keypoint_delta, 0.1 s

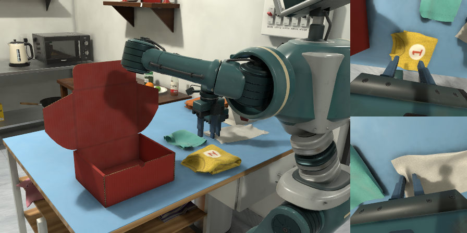R 196 556 1338, 4 100 4, 82 -6 57, 21. L 127 435 1076, 0 100 5, 80 -3 60, 50. Base. Camera 570, 1 33 94, 100 -3 0

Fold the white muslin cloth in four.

R501502501509499505492499494 L500500500 B500500500
